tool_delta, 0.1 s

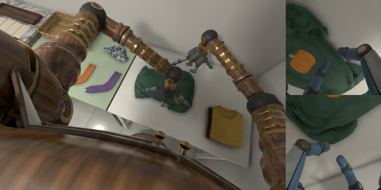R 352 811 583, 0 100 5, 6 -5 100, 28, tips 0 -24 179, 146 0 158, 0 24 179, -139 0 164. L 141 806 331, 0 100 -1, -34 -1 -94, 29, tips 0 24 179, 146 0 157, 0 -24 179, -146 0 158. Base. Camera 915, 0 91 41, 100 0 0

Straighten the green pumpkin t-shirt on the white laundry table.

R516511511499498515501t500501500i500500500m500500500r495500496 L525508512500501501501t500500500i500500500m500500500r500500500 B500500500
